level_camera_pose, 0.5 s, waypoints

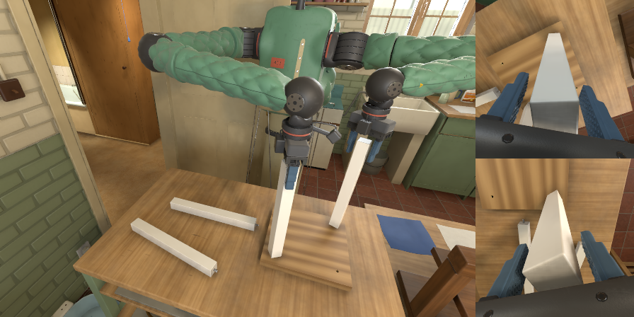R 142 355 488, 0 100 0, -6 0 -100, 60. L 392 354 620, 0 100 0, 58 0 -82, 60. Camera 700, 2 53 85, 100 -3 0
R536589372500600500494500400060 L598589405500600500558500418060

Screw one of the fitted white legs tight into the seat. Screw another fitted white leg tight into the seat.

R536589372500600500587500450060 L598588405500600500599500514060
